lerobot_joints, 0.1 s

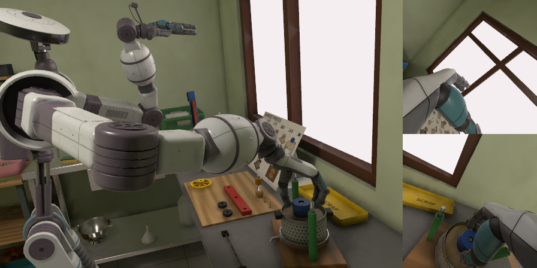R joints 81 73 -84 102 46 -63 72, 688 -522 150, 1 0 -100, 86 -51 1, 60, tips 21 17 154, 33 98 155, 9 96 155. L joints 74 16 -16 134 17 -110 112, 610 95 720, 71 -68 -17, -69 -72 3, 119, tips 21 14 152, 30 -130 154, 6 -130 154. Torso joints 556. Base. Camera 109 -1245 631, 35 90 -26, 92 -38 -11
{"right_j1.pos": 80.8, "right_j2.pos": 73.2, "right_j3.pos": -83.9, "right_j4.pos": 101.9, "right_j5.pos": 45.8, "right_j6.pos": -63.2, "right_j7.pos": 72.2, "right_grip.pos": 50, "right_thumb_x.pos": 21.1, "right_thumb_y.pos": 16.6, "right_thumb_z.pos": 153.6, "right_index_x.pos": 33.4, "right_index_y.pos": 97.6, "right_index_z.pos": 154.9, "right_middle_x.pos": 9.1, "right_middle_y.pos": 96.5, "right_middle_z.pos": 154.6, "left_j1.pos": 74.1, "left_j2.pos": 16.5, "left_j3.pos": -16.4, "left_j4.pos": 134.0, "left_j5.pos": 17.3, "left_j6.pos": -109.6, "left_j7.pos": 111.6, "left_grip.pos": 100, "left_thumb_x.pos": 21.4, "left_thumb_y.pos": 13.5, "left_thumb_z.pos": 151.9, "left_index_x.pos": 29.9, "left_index_y.pos": -129.6, "left_index_z.pos": 153.6, "left_middle_x.pos": 5.8, "left_middle_y.pos": -130.1, "left_middle_z.pos": 154.5, "t1.pos": 556.2, "forward.pos": 0.0, "left.pos": 0.0, "turn_left.pos": 0.0}

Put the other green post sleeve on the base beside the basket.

{"right_j1.pos": 80.9, "right_j2.pos": 73.2, "right_j3.pos": -83.9, "right_j4.pos": 101.9, "right_j5.pos": 45.8, "right_j6.pos": -63.3, "right_j7.pos": 72.2, "right_grip.pos": 44, "right_thumb_x.pos": 21.1, "right_thumb_y.pos": 20.6, "right_thumb_z.pos": 153.6, "right_index_x.pos": 33.4, "right_index_y.pos": 92.6, "right_index_z.pos": 154.9, "right_middle_x.pos": 9.1, "right_middle_y.pos": 91.5, "right_middle_z.pos": 154.6, "left_j1.pos": 74.1, "left_j2.pos": 16.5, "left_j3.pos": -16.5, "left_j4.pos": 134.0, "left_j5.pos": 17.3, "left_j6.pos": -109.6, "left_j7.pos": 111.6, "left_grip.pos": 100, "left_thumb_x.pos": 21.3, "left_thumb_y.pos": 13.5, "left_thumb_z.pos": 151.9, "left_index_x.pos": 29.9, "left_index_y.pos": -129.5, "left_index_z.pos": 153.6, "left_middle_x.pos": 5.8, "left_middle_y.pos": -130.0, "left_middle_z.pos": 154.5, "t1.pos": 556.3, "forward.pos": 0.0, "left.pos": -0.1, "turn_left.pos": 0.0}
